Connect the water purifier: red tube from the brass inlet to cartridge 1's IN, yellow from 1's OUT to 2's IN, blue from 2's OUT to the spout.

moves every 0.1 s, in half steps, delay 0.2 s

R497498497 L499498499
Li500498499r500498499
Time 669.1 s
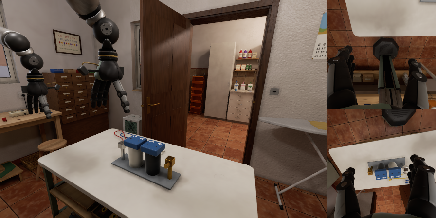C515 R456530374500600501416500554126t500425645i523574647m500574647r477574647e453447299 L356551416500600500585500447126t500576645i523426647m500426647r477426647e288456436

Li500490495r500490495
Li500486493r500486493
Li500480489r500480489
R497498500 Li500485491r500485491
Li500487491r500487491
Li500490492r500490492
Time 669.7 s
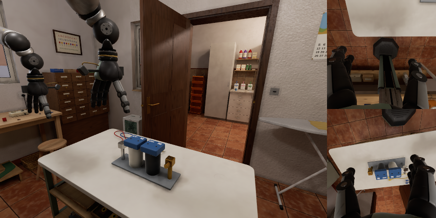C515 R456530374500600501416500554126t500425645i523574647m500574647r477574647e453447299 L356551416500600500585500447126t500576645i523409638m500426647r477409638e288456436

hold
hold
Ri500503499r500503499 Li500499499r500499499
Ri500511495r500511495
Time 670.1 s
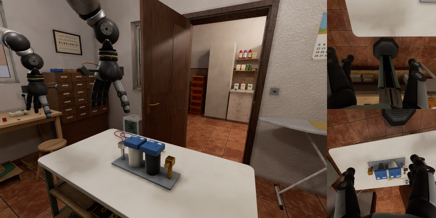C515 R456530374500600501416500554126t500425645i523574647m500574647r477574647e453447299 L356551416500600500585500447126t500576645i523398629m500426647r477398629e288456436

Ri500517491r500517491
Ri500521487r500521487
Ri500517489r500517489
Ri500512492r500512492
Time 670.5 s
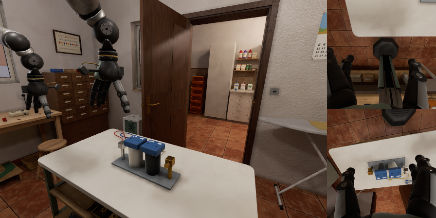C515 R456530374500600501416500554126t500425645i523589639m500574647r477589639e453447299 L356551416500600500585500447126t500576645i523398629m500426647r477398629e288456436

Ri500507494r500507494
Ri500504496r500504496
hold
R499494499 L496494499
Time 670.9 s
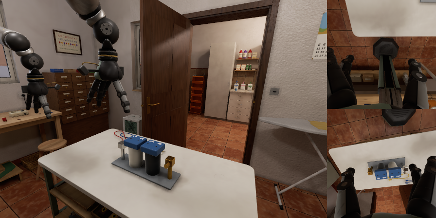C515 R456530374500600501416500554126t500424645i523601631m500574647r477601631e453447299 L356551416500600500585500447126t500576645i523398629m500426647r477398629e288456436

R497480497e500482506 L496482499e501484501
R497464497e502464504 L497464497e501466501
R497450497e499454504 L499452499e503456500
R497448497e496454504 L497448497e500456497
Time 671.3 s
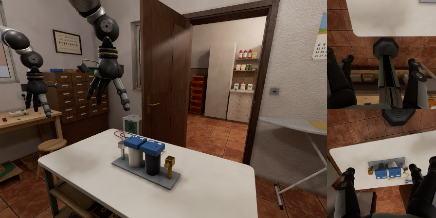C515 R456525374500600501416500554126t500424645i523602629m500574647r477602629e453443299 L356547416500600500585500447126t500576645i523398629m500426647r477398629e287452436

R497452500e498456506 L499452499e500458500
R497458500e500460506 L499458499e501462501
R497460500e500460506 L499462499e501462501
R499466499e503464505 L497466497e503464503
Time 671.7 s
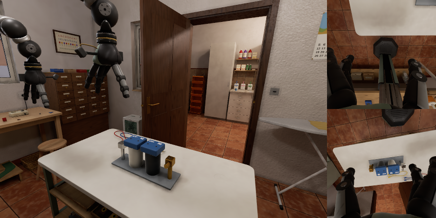C515 R456515374500600501416499554126t500424645i523602629m500574647r477602629e452433299 L356536415500600500585500447126t500576645i523398629m500426647r477398629e287442435

R497478497e506472505 L496478499e506474505
hold
L499500499
hold
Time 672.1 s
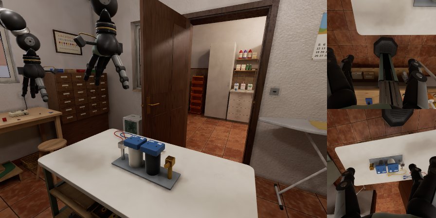C515 R456510374500600501416500554126t500424645i523602629m500574647r477602629e453427299 L356532416500600500585500447126t500576645i523398629m500426647r477398629e288437436

hold
hold
R492502501503504505500t500503500m500497500 L503504497494490498500t500497500m500504500
R485506502507510514500t500507500m500493500 L510512495487478494500t500493500m500507500
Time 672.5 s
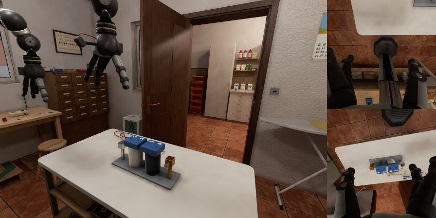C515 R456510374500600501416500554126t500424645i523602629m500574647r477602629e453427299 L356532416500600500585500447126t500576645i523398629m500426647r477398629e288437436

R480510504513514522500t500510500m500490500 L518522492478464491500t500490500m500510500
R476512506516518527500t500511500m500490500 L525528493471454490500t500489500m500510500
R475510504515520532500t500510499m500490499 L527528494468450493500t500490500m500510500
R475506504515522532500t500508500m500490500 L527528497467448495500t500492500m500511500
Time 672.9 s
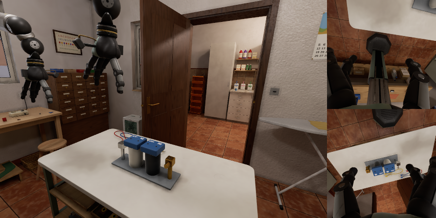C515 R452513375486598510423483561112t500434645i523602629m500563647r477602629e458434293 L360537414507599486595489470112t500566645i523398629m500436647r477398629e284445441

R476502506515522532500t500506500m500489500 L527526500467448495500t500494500m500511500
R478498504513520533500t500506500m500489500 L526526504469448496500t500494500m500511500e475552516
R479494503513520533500t500506499m500489498 L527526508467446498500t500494499m500511498
R483492501513522533500t500507499m500489494 L528526511466446499500t500493499m500511494
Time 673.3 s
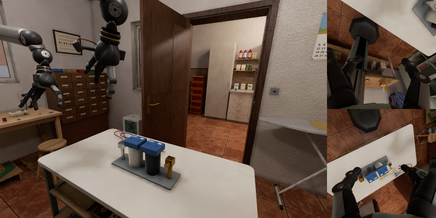C515 R447514377465591523441459569091t500442646i523602629m500551647r477602629e464446283 L367543414520592467598484513091t500558646i523398629m500449647r477398629e279458445

R487490502513522533500t500508500m500489490 L525526514465448501500t500492499m500511489
R490490502512522535500t500509500m500489487 L525526517465448504500t500492500m500511487
R492488501511520533500t500509497m500490489 L525524520465448504500t500491497m500510489
R493486499511520533500t500509493m500490493 L525526523463448502500t500491494m500510494
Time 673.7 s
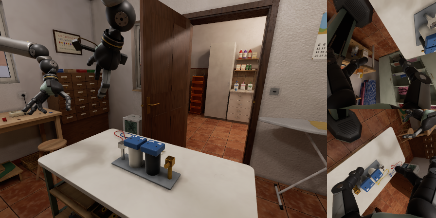C515 R444512378448576539466440572068t500450645i523602629m500536637r477602629e466460273 L373549417534582455584494553068t500550645i523398629m500464637r477398629e274470447

R497482497512520535500t500509490m500490497 L524526524462448504500t500490490m500505497
R500482497512520535500t500509488m500490499 L524524524462450507500t500491488m500503499
R502484494511518533500t500510489m500495500 L526524525461452505500t500490489m500504500e489546498
R507484493511518533500t500509493m500495500 L526524528461452505500t500491492
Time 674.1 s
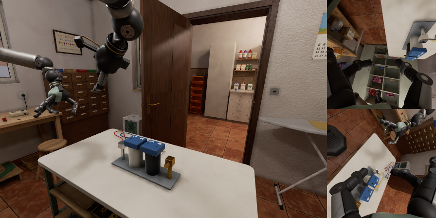C515 R444508378438558553494429570044t500462636i523602629m500524631r477602629e466474264 L380554423550570450557517580047t500538636i523398629m500473630r477398629e269483448

R509484492512518535500t500508496m500496500 L526524528459452504500t500492496
R511484491511518536500t500507499m500496500 L527522527458454503500t500499502m500501500
R514486491511518536500t500506500 L528518525456456501500t500498502i500503502m500512495r500503502
R516488491511518536500t500506501 L530514524456458501500t500497501i500499500m500501500r500499500
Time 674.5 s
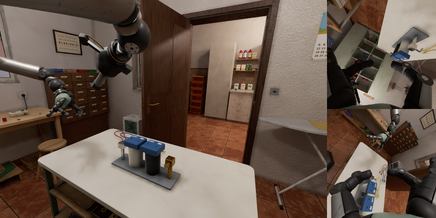C515 R447505377433536566522426563029t500472628i523602629m500519630r477602629e462488256 L387560429566556450526545585035t500529628i523398629m500476631r477398629e267493447

R518490489511516536500e476552473 L532512521453460499500t500496499m500498501
R518490489512516535500t500504500 L534506519452460497500
R519496488512516535500t500504500 L532502515453462496500m500497501
R521498489514516536500t500502499i500500501m500495498r500500501 L532496512453464493500
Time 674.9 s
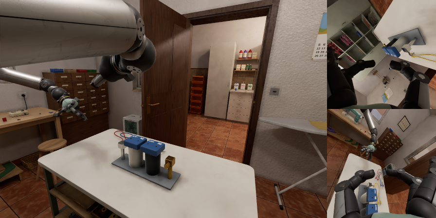C515 R451502375436512576549431553023t500477629i523602629m500518630r477602629e456501249 L395562434581540456501573569032t500526629i523398629m500477631r477398629e265505444

R522502490512514538500t500508496i500498502m500486493r500498502 L529492510451466492500
R521506492512514538500t500502500i500500501m500501501r500500501 L526490510451468489500
R521510494512514535500m500504502 L520486510452470487500
R520514499514514536500 L513484509451470486500e493548475
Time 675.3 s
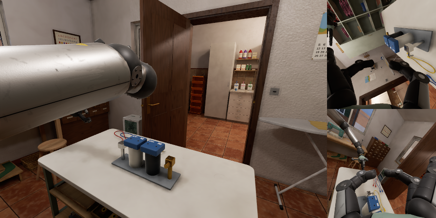C515 R457503373445488583572444540010t500482627i523602630m500510627r477602630e448516246 L402561437592521467493593537031t500526629i523397629m500476631r477397629e264517440

R517520505514516536500m500504501 L506482511452470484500
R516524509513516533500 L499482513454470486500
R511530518513516533500e455570521 L487482515452470484500
R506536527511518533500 L477482517454470483500
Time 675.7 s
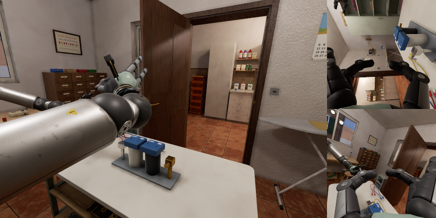C515 R462507374460467586589462526018t500481629i523603629m500517630r477603629e438532248 L404557440599502485498600500031t500526629i523397629m500476631r477397629e262527434

R498544538509522532500 L467486519454470483500
R489548549509524529500 L462486519454470483500
R475552558503528524500 L450488520455472484500
R464556562494530519500 L442490521455472484500
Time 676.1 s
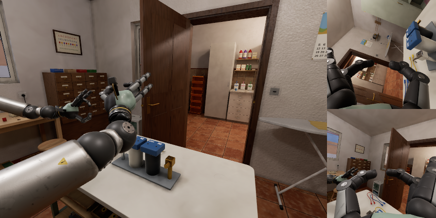C515 R463517383483453587598484510019t500481629i523603629m500518630r477603629e426548255 L398554445599489509514593466031t500526629i523397629m500476631r477397629e255535425

R455556557488532513500 L430492518454470483500
R450552544483534507500 L424492513456468483500e458508463
R451548526479532503500 L418492511456470483500
R451546510475528502500 L413492508456470483500
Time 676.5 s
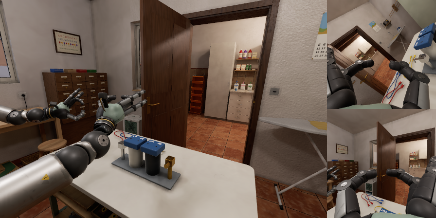C515 R454529395509459591599493487019t500481629i523603629m500518630r477603629e411558260 L384552449592485535534574443031t500526629i523397629m500476631r477397629e246538417

R456546496470526500500 L408492501456470483500
R458544484469524499500 L405492496455470481500
R459544474467520501500 L402490490453472480500
R464542468466518502500 L403490486456472480500
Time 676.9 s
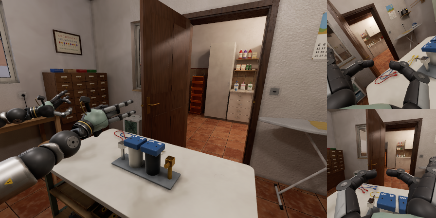C515 R445540396528479594594489469019t500481629i523603629m500518630r477603629e397559257 L363551451580490559556546432031t500526629i523397629m500476631r477397629e234535409

R474532469473512503500 L423490485466478484500
R482522476482508503500e479486479 L448492486475484489500e480482493
R492512488e492492488 L474494493487490494500e491490498
R498504496497500500500e497498497 L494498498
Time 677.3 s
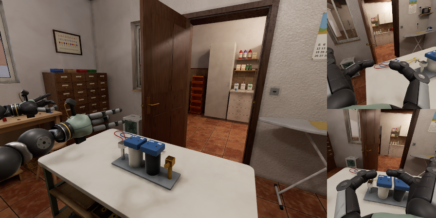C515 R438548390538499593591483463019t500481629i523603629m500518630r477603629e388556251 L346549448568499573572519433031t500526629i523397629m500476631r477397629e226530404

R501500499 L501500499500500500500
hold
hold
hold
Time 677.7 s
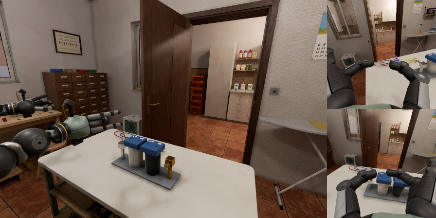C515 R438549389538500593591483463019t500481629i523603629m500518630r477603629e387556250 L345549448567500574573517434031t500526629i523397629m500476631r477397629e226529404

hold
L501496496
R501498496 L502496494
hold
hold
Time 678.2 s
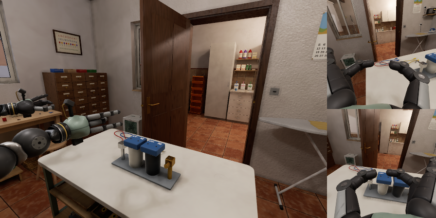C515 R438549389538500593591483463019t500481629i523603629m500518630r477603629e387556250 L345549448567500574573518434031t500526629i523397629m500476631r477397629e226530404

hold
B500499500
B500495500
B501488500
B501482501
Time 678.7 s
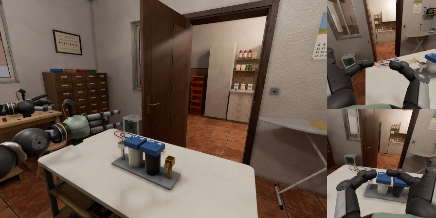C515 R438549389538500593591483463019t500481629i523603629m500518630r477603629e388556249 L345549448567500574573517434031t500526629i523397629m500476631r477397629e226530403

B501476501
R505500494500500500500 B502470501
B502464501
B502460501
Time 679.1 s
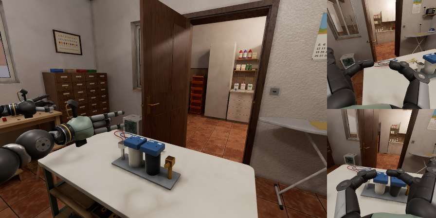C515 R446549385538500593591483463019t500481629i523603629m500518630r477603629e397556244 L352549444567500574573517434031t500526629i523397629m500476631r477397629e235530398

B502455501
B503450501
B503446501
B504442501
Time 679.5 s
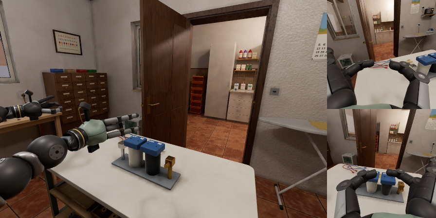C515 R461548376537500593591482463019t500481629i523603629m500518630r477603629e414556235 L368549435567500574573517434031t500526629i523397629m500476631r477397629e252530388

B504438502
B504436502
B503434502
B504430502
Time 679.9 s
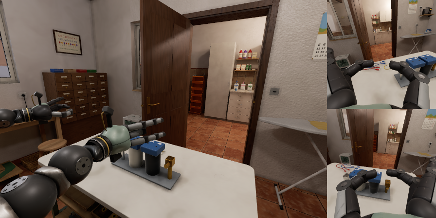C515 R484549364537500593591482464019t500481629i523603629m500518630r477603629e438556223 L390549422567500575573518434031t500526629i523397629m500476631r477397629e275530375

B504429502
B504429501
B504428501
R497498500 B504426502
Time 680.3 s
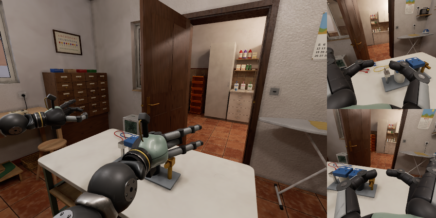C515 R511549350536500593592482464019t500481629i523603629m500518630r477603629e465556208 L416549407566500575574518435031t500526629i523397629m500476631r477397629e301530360

L500498497 B504427502
B504428502
B504430502
B504433502
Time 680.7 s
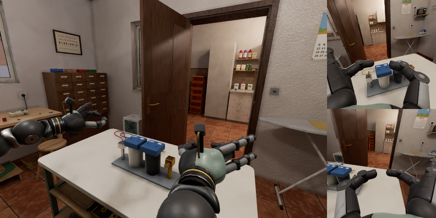C515 R538548336536500593592482465019t500481629i523603629m500518630r477603629e494556193 L444549392566500575574518435031t500526629i523397629m500476631r477397629e329530344

B504433502
B504437502
B503441501
B503443501
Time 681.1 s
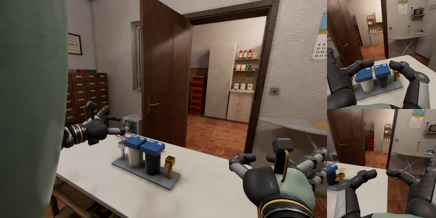C515 R564549322535500594592482465019t500481629i523603629m500518630r477603629e520556180 L469549379565500576575518436031t500526629i523397629m500476631r477397629e354530330

B503447501
B503453501
B502458501
B502463501
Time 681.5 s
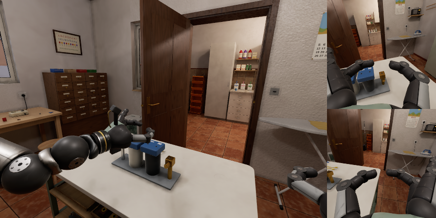C515 R586549311535500594592483466019t500481629i523603629m500518630r477603629e541556170 L491548367565500576575518436031t500526629i523397629m500476631r477397629e375530319

B502468501
B502473501
B501479501
B501485501
